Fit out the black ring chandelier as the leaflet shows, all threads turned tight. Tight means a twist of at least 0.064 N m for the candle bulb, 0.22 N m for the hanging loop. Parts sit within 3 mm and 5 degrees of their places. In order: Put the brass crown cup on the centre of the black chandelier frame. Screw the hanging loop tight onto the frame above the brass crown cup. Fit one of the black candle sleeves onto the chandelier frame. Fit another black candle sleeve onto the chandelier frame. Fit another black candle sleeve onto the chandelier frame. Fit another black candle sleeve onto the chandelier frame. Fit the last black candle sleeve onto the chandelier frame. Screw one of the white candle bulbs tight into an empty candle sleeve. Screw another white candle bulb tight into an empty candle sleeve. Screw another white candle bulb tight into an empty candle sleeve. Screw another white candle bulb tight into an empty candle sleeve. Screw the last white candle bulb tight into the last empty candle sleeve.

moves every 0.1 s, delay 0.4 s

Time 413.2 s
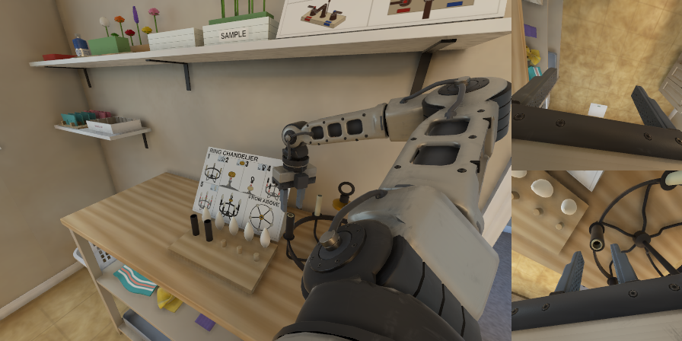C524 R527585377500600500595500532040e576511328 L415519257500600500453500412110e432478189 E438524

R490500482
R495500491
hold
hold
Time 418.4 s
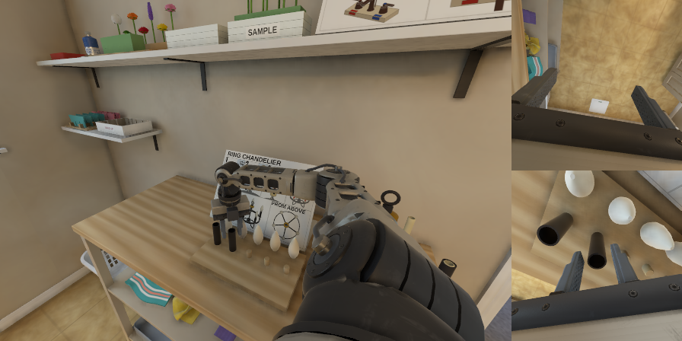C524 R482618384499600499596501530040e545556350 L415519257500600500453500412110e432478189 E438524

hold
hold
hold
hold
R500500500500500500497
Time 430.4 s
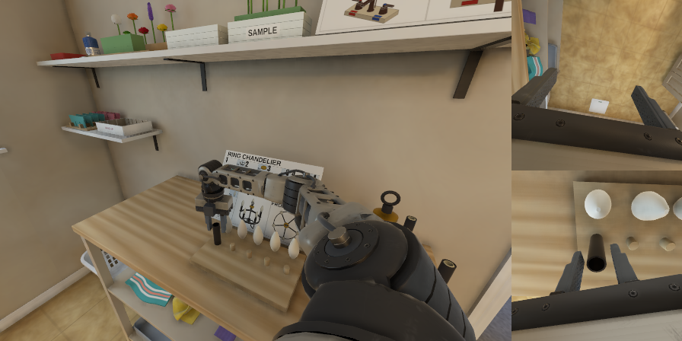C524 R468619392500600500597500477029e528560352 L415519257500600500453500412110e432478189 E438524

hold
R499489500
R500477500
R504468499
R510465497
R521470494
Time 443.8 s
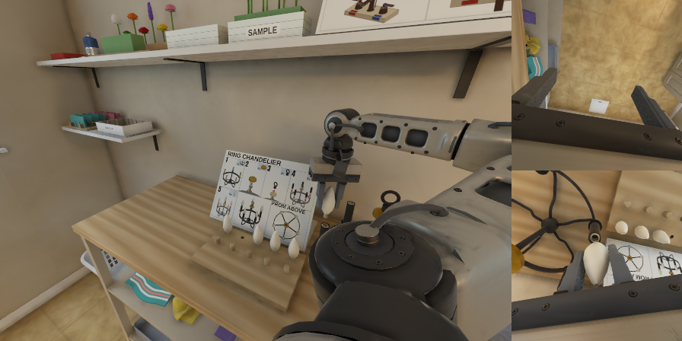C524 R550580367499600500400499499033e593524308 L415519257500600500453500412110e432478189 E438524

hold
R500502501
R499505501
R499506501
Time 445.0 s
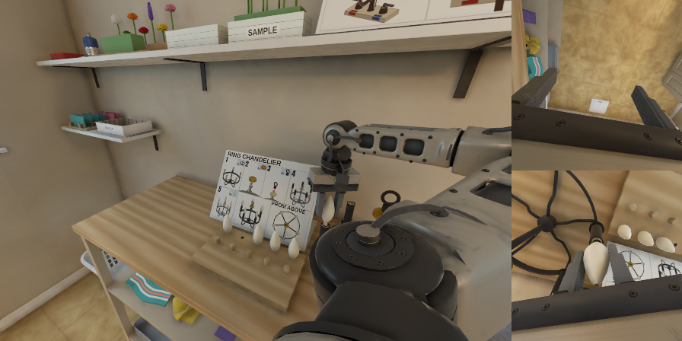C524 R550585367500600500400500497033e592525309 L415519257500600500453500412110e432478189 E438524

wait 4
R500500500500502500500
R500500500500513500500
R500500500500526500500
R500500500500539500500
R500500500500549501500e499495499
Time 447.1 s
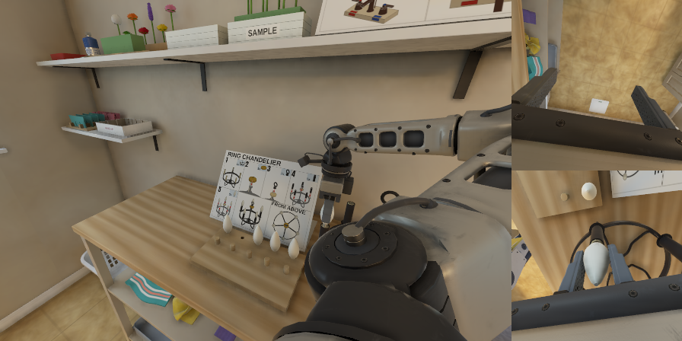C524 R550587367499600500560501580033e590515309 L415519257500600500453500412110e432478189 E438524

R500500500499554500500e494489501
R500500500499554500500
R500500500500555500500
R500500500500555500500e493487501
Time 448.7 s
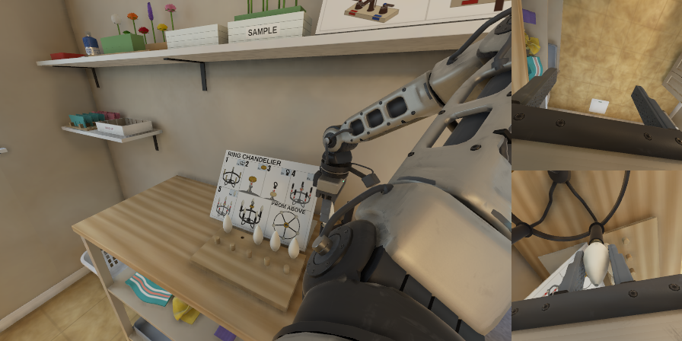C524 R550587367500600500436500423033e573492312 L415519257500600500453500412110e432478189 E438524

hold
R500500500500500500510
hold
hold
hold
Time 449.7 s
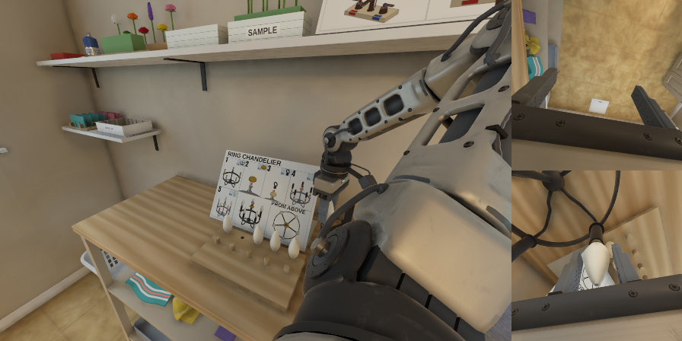C524 R550587367500600500433500426043e573491312 L415519257500600500453500412110e432478189 E438524

R500500500500445500500e516518497
R500500500500445500500
R500500500500444500500
R500500500501444500500
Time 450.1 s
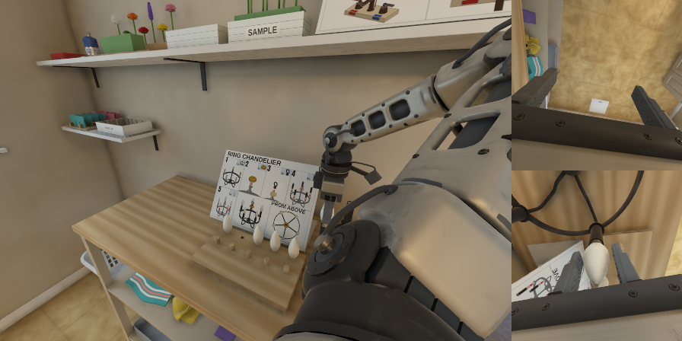C524 R550586367500600500484500401043e579497310 L415519257500600500453500412110e432478189 E438524

R500500500501445500500e510515498
R500500500500445500500
R500500500500444500500
R500500500500444500500e507514499
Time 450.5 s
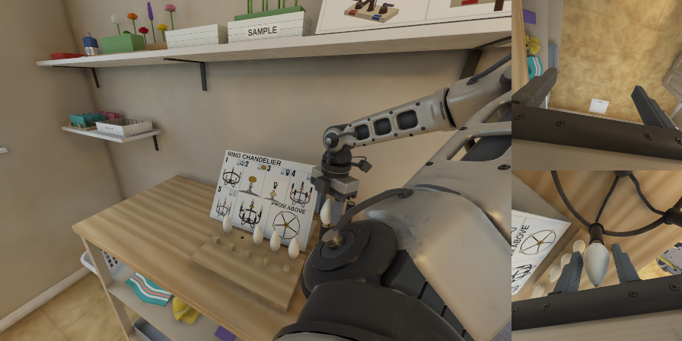C524 R550586367500600500564500423043e584504309 L415519257500600500453500412110e432478189 E438524

R500500500500445500500
R500500500501445500500
R500500500501445500500
R500500500500444500500e505512500
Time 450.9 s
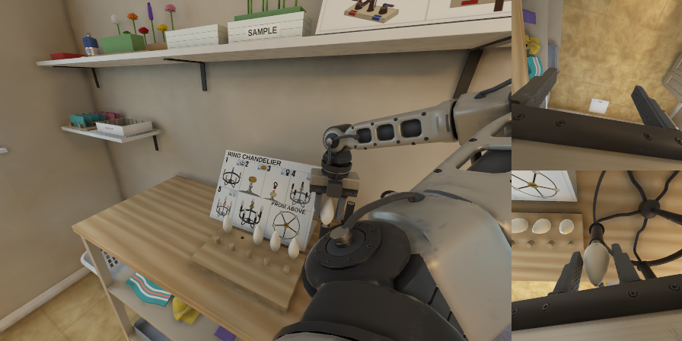C524 R550586367499600500600501498043e588511309 L415519257500600500453500412110e432478189 E438524

R500500500500444500500
R500500500500445500500
R500500500500445500500e504511500
R500500500500444500500
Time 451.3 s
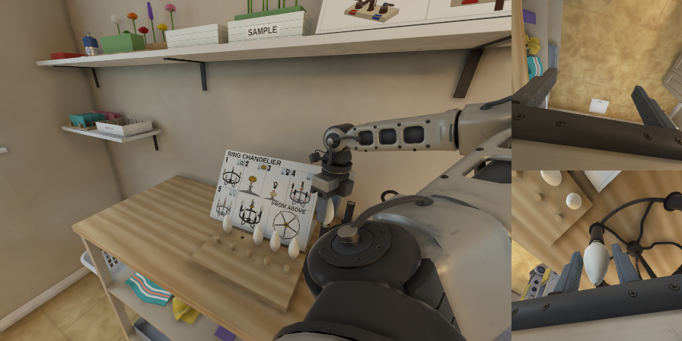C524 R550586367500600500568500573043e590515309 L415519257500600500453500412110e432478189 E438524

R500500500500444500500
R500500500501450500500
R499500500501461500500e502508500
R500500500500475500487
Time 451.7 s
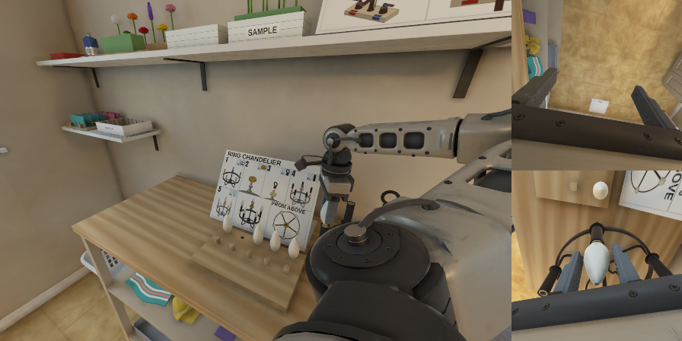C524 R550586367499600500490500599043e591520309 L415519257500600500453500412110e432478189 E438524

R500500500500489500500
hold
R500500500500500500500
hold
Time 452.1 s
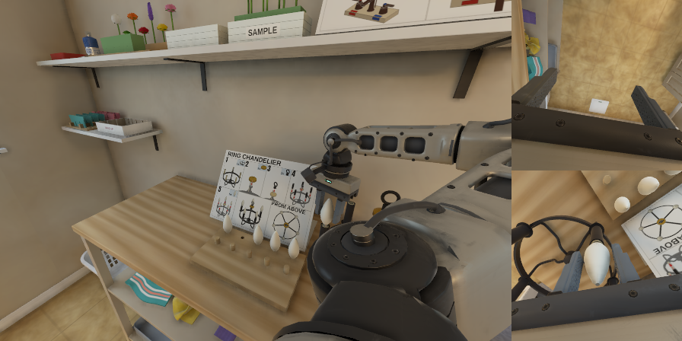C524 R550586367499600500429499571043e592523309 L415519257500600500453500412110e432478189 E438524

hold
R500500500500513500500
R500500500500528500500
R500500500500541500500
R500500500499550500500e498493500
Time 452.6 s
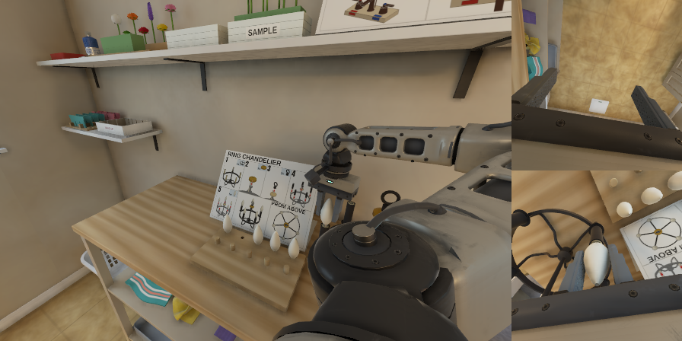C524 R550586367499600500426499567033e592523309 L415519257500600500453500412110e432478189 E438524

R500500500499555500500
R500500500500556500500e498493500
R500500500500555500500
R500500500499555500500
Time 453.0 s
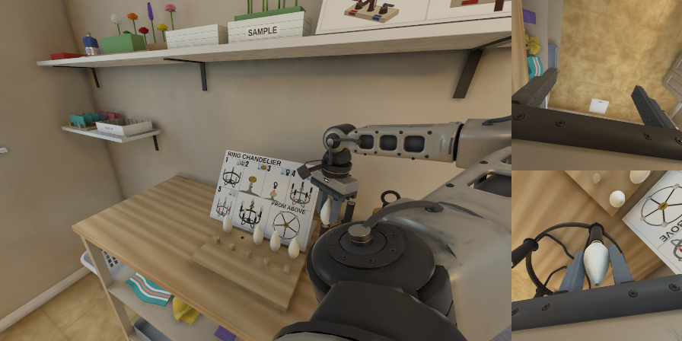C524 R550586367499600500475500597033e591520309 L415519257500600500453500412110e432478189 E438524

R500500500499556500500e496491501
R500500500500556500500
R500500500500556500500
R500500500500555500500e495489500
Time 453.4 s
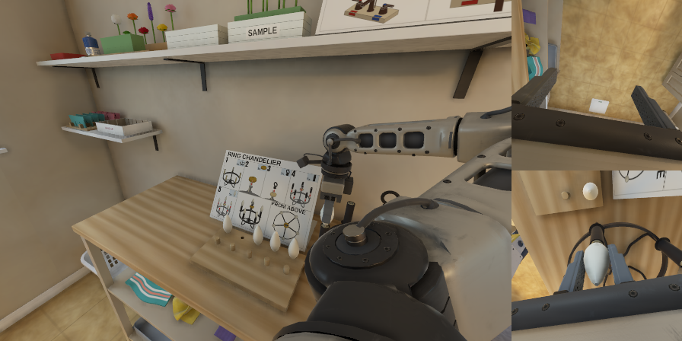C524 R550587367500600500556500583033e590516309 L415519257500600500453500412110e432478189 E438524

R500500500500555500500
R500500500499556500500
R500500500499556500500e494489501
R500500500500555500500
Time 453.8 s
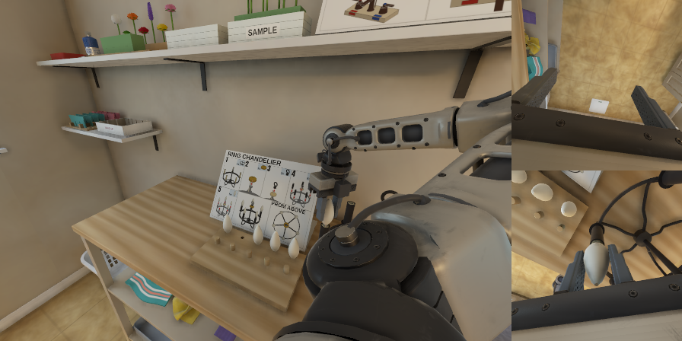C524 R550587367500600500599500512033e588511309 L415519257500600500453500412110e432478189 E438524

R500500500500555500500
R500500500500556500500
R500501500500556500500e490486502
R500501500499555500500
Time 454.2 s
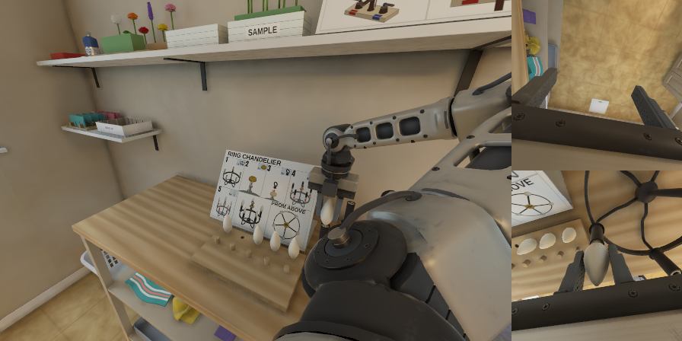C524 R550587367500600500574500433033e585505310 L415518257500600500453500412110e432478189 E438524

R500501500499555500500
R500501500500554500500e487485502
R500500500500545500500
R500500500499533500500
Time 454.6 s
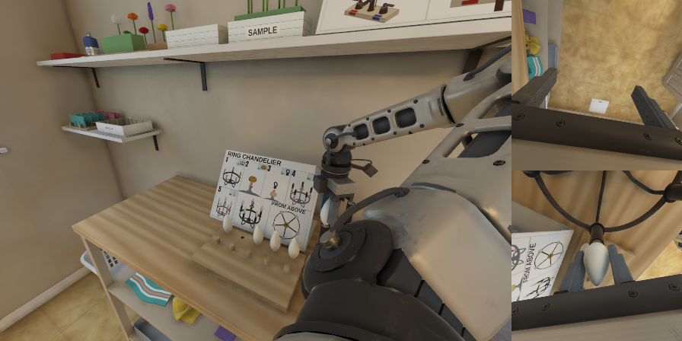C524 R550587367499600500498500400033e580499311 L415519257500600500453500412110e432478189 E438524

R500500500499518500500
R500500500500506500500
hold
hold
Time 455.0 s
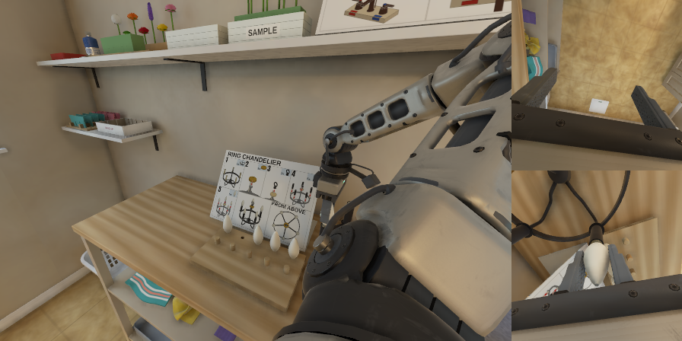C524 R550587367500600500436500423033e574493312 L415519257500600500453500412110e432478189 E438524

R500500500500500500510
hold
hold
hold
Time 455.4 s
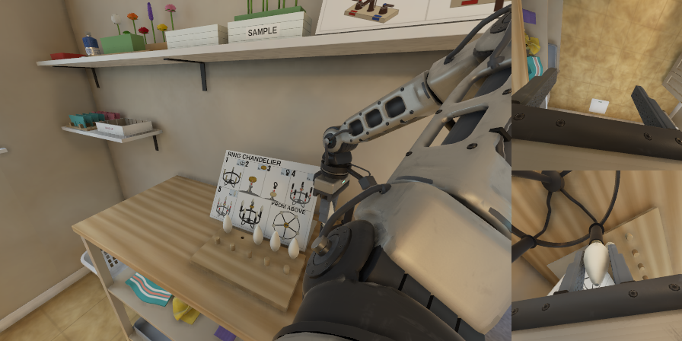C524 R550587367500600500432500427033e574492312 L415519257500600500453500412110e432478189 E438524

R500500500500493500500
R500500500500480500500
R500500500500466500500e512512497
R500500500500454500500
R500501500500447500500
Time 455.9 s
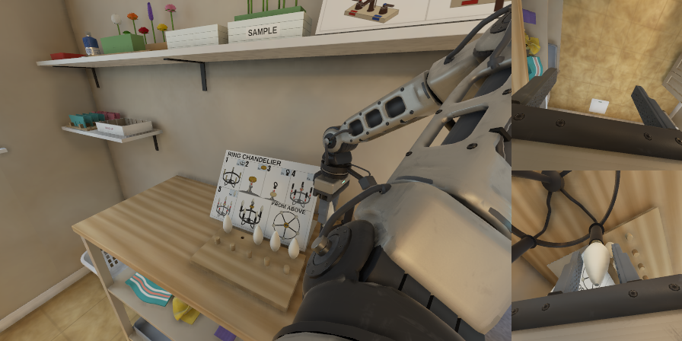C524 R550587367500600500433500426043e574493312 L415519257500600500453500412110e432478189 E438524

R500501500501445500500e514517498
R500500500501445500500
R500500500500444500500
R500500500500444500500
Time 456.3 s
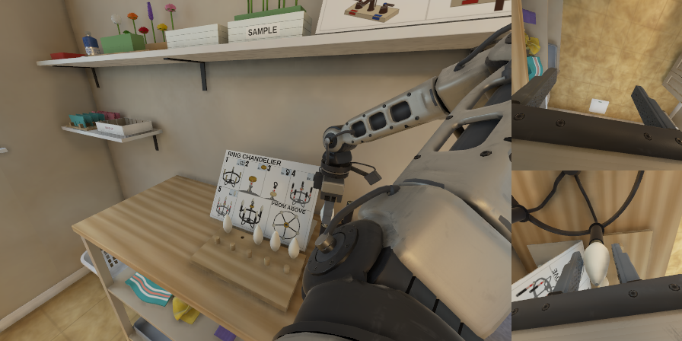C524 R550587367499600500484500401043e579498311 L415518257500600500453500412110e432478189 E438524

R500500500500445500500e510516498
R501500500501445500500
R500500500501444500500
R500500500500444500500
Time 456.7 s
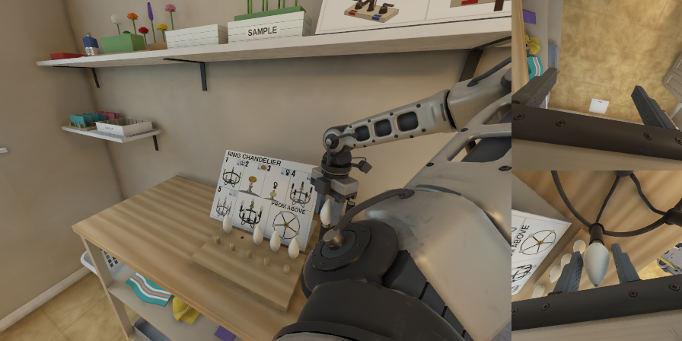C524 R550587367499600500564500423043e584505310 L415519257500600500453500412110e432478189 E438524

R500500500500445500500e506513500
R500500500501445500500
R500500500501444500500
R500500500500444499500e504511501
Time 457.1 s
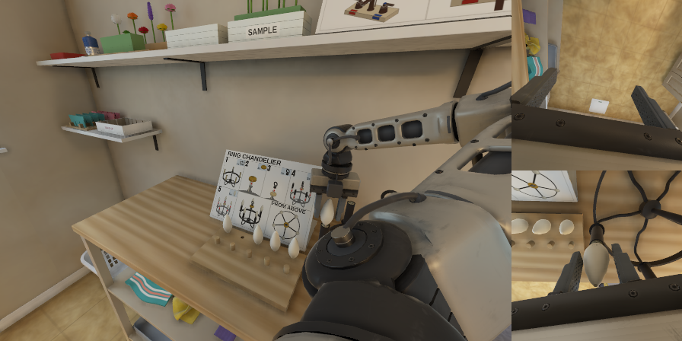C524 R550587367499600500600501498043e588510309 L415518257500600500453500412110e432478189 E438524

R500500500500445500500
R500500500500445500500
R500500500500445500500e503510501
R499500500500444500500
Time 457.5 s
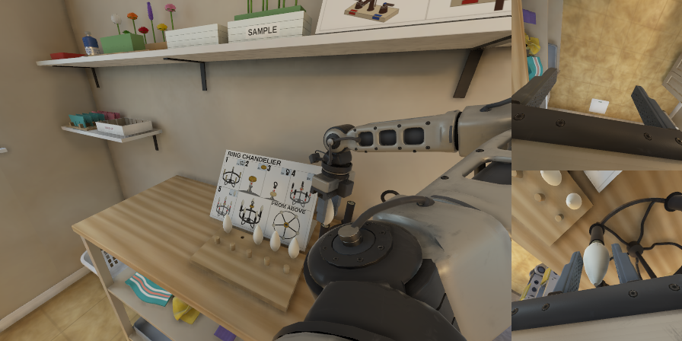C524 R550587367499600500568500574043e590516309 L415518257500600500453500412110e432478189 E438524

R500500500501444500500
R500500500501450500500
R500500500500461500500e502508500
R500500500500474500487
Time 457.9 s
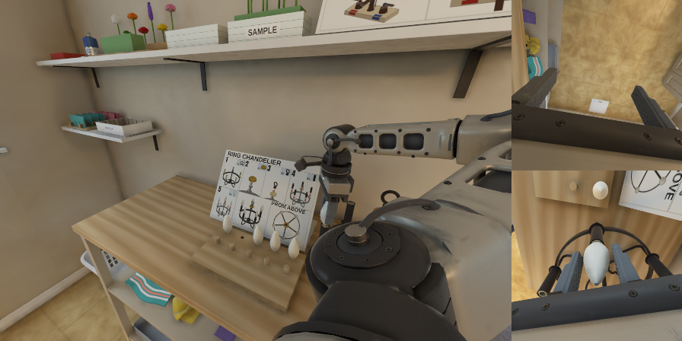C524 R550587367499600500490500599043e591520309 L415519257500600500453500412110e432478189 E438524

R500500500500489500500
hold
hold
hold
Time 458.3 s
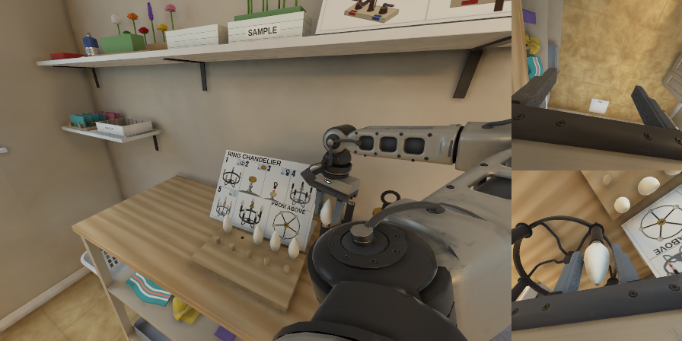C524 R550587367499600500429499571041e592523309 L415519257500600500453500412110e432478189 E438524

hold
R500500500500513500500
R500500500500528500500
R500500500499541500500
R500500500499550500500e498494501
R500500500500554500500
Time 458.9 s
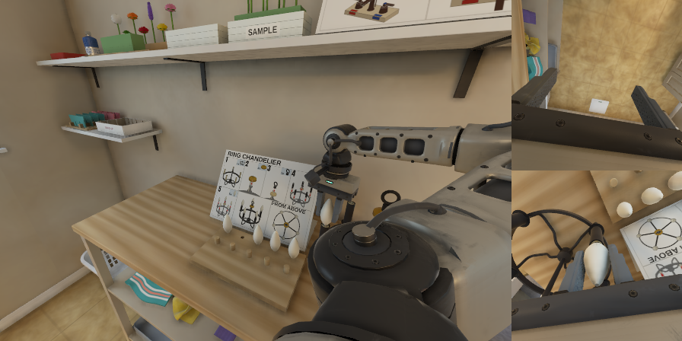C524 R550587367499600500428499569033e592522309 L415518257500600500453500412110e432478189 E438524

R500500500500555500500
R500500500499556500500e497492501
R500500500499556500500
R500500500499555500500
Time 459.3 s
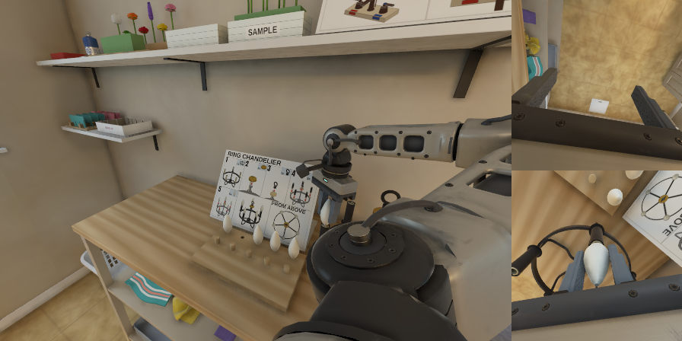C524 R550587367499600500486500599033e591519309 L415519257500600500453500412110e432478189 E438524

R500500500500555500500e497491500
R500500500500556500500
R500500500499556500500
R500500500499556500500e495490500
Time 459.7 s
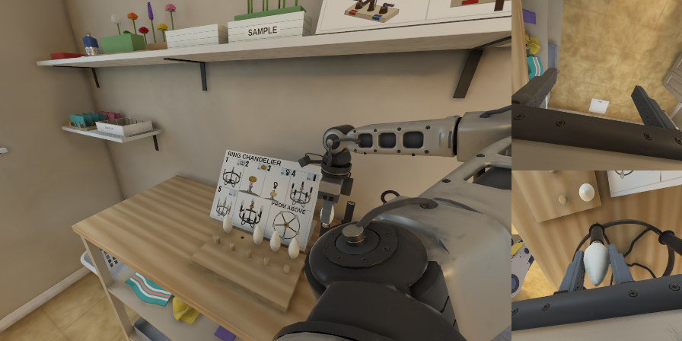C524 R550587367500600500565500576033e589514309 L415519257500600500453500412110e432478189 E438524

R500500500500556500500
R500500500500555500500
R500500500500555500500e493487501
R500500500500556500500
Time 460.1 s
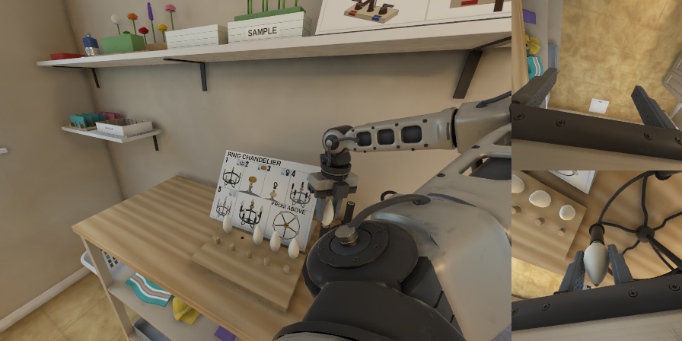C524 R550587367500600500600500501033e587510310 L415519257500600500453500412110e432478189 E438524

R500500500500556500500
R500500500500555500500e491487501
R500501500500555500500
R500501500499555500500
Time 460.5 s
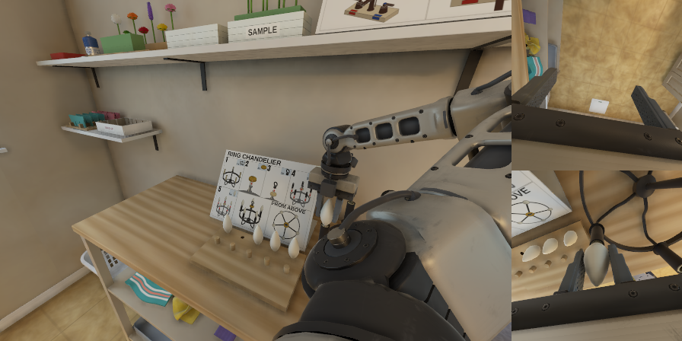C524 R550587367500600500567500425033e584504310 L415519257500600500453500412110e432478189 E438524

R500501500499554500500
R500500500500545500500e489489502
R500500500500533500500
R500500500500518500500
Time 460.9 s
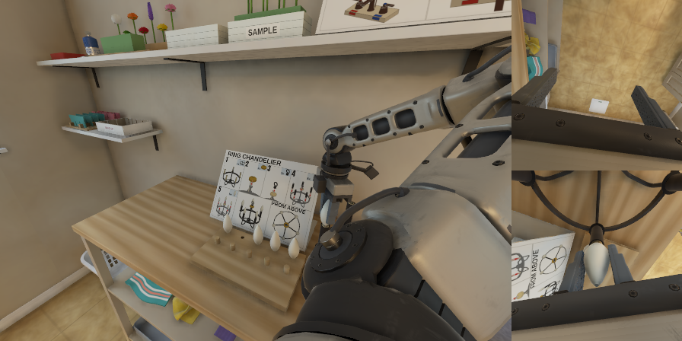C524 R550587367500600500488500401033e579498311 L415519257500600500453500412110e432478189 E438524

R500500500500506500500
hold
hold
R500500500500500500510
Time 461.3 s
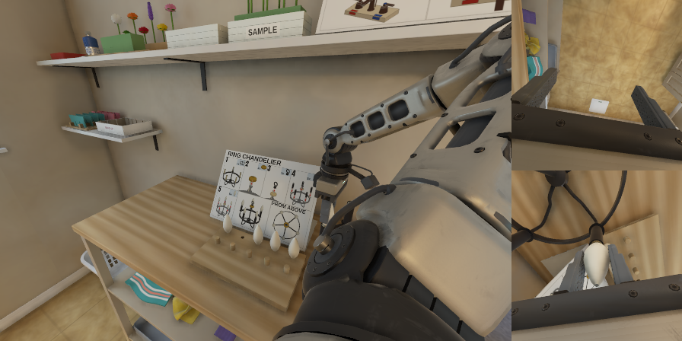C524 R550587367500600500433500425033e575493312 L415518257500600500453500412110e432478189 E438524

hold
hold
hold
R500500500500493500500
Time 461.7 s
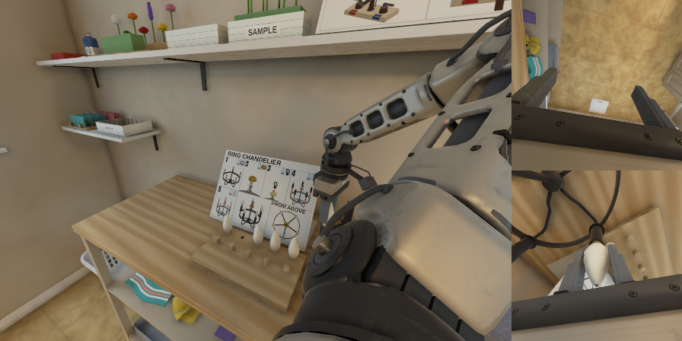C524 R550587367500600500432500427035e575493311 L415518257500600500453500412110e432478189 E438524

R500500500500481500500
R500500500500467500500
R500501500500455500500e514515498
R500501500500448500500
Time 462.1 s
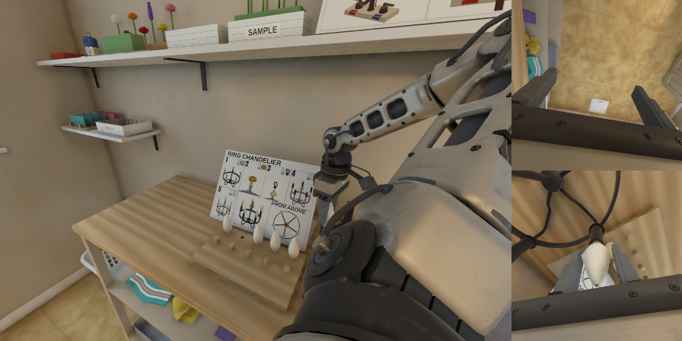C524 R550587367500600500435500424043e575493311 L415518257500600500453500412110e432478189 E438524

R500500500500446500500
R500500500500446500500e512515498
R500500500500447500500
R500500500501447500500
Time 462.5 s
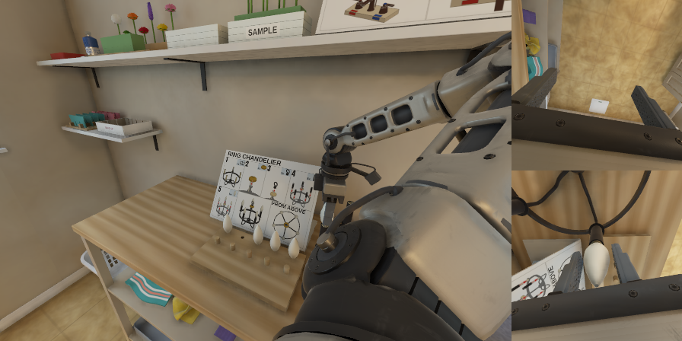C524 R550588367499600500493500400043e580499311 L415519257500600500453500412110e432478189 E438524

R500500500501446500500e509514498
R500500500500446500500
R500500500500446500500
R500500500501446500500e506513499
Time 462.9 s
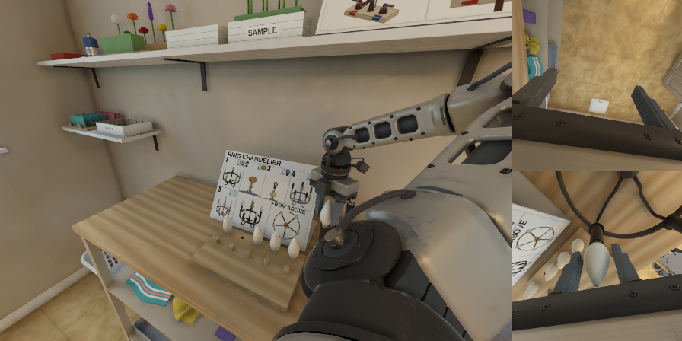C524 R550588367499600500568501427043e585505310 L415519257500600500453500412110e432478188 E438524

R500500500500446500500
R500500500500446500500
R500500500501446500500e505511499
R500500500501446500500
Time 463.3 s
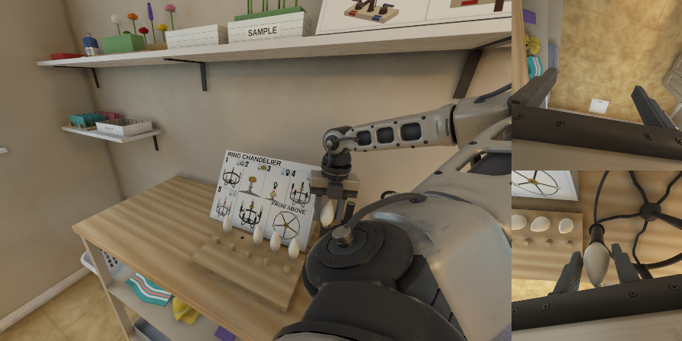C524 R550588367499600500600501501043e588511309 L415519257500600500453500412110e432478188 E438524

R500500500500446500500
R500500500500446500500e503510500
R500500500500446500500
R500500500500446500500
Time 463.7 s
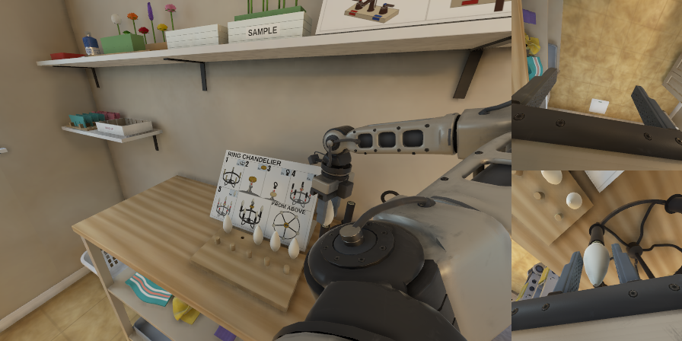C524 R550588367499600500567500575043e590516309 L415519257500600500453500412110e432478189 E438524

R500500500501446500500e503509500
R500500500501446500500
R500500500500446500500
R500500500500446500500e501510502
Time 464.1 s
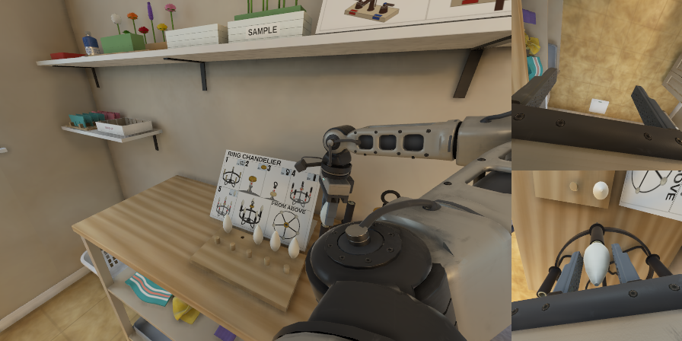C524 R550587367499600500490500600043e591519309 L415518257500600500453500412110e432478189 E438524

R500500500500446500500
R500500500500452500500
R500500500500462500500
R500500500501475500487
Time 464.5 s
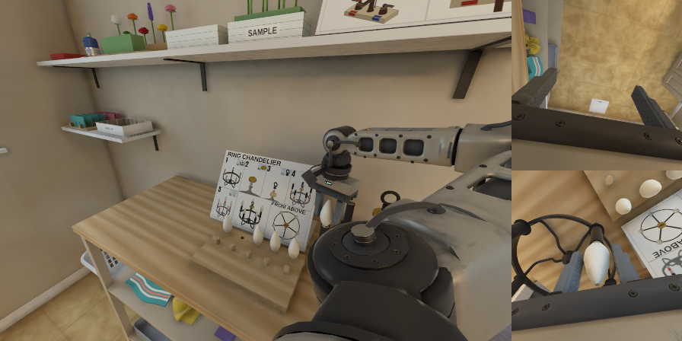C524 R550588367499600500420499560043e592524309 L415519257500600500453500412110e432478189 E438524

R500500500501489500500
hold
hold
R500500500500500500496
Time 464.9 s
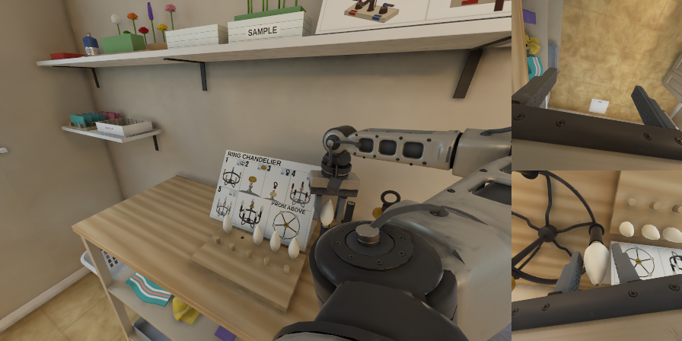C524 R550587367499600500400499506034e593525309 L415519257500600500453500412110e432478189 E438524

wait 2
R500500500500513500500e500500500
R500500500499528500500
R500500500499540500500e499497501
R500500500500549500500
R500500500500554500500
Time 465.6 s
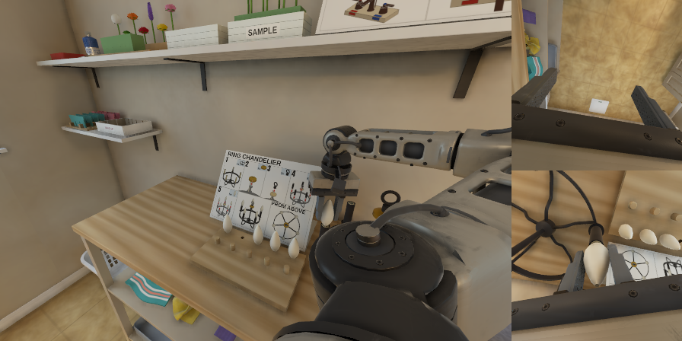C524 R550587367499600500400499506033e593525309 L415519257500600500453500412110e432478189 E438524

R500500500499555500500e498494501
R500500500499554500500
R500500500500554500500
R500500500499555500500e498493500
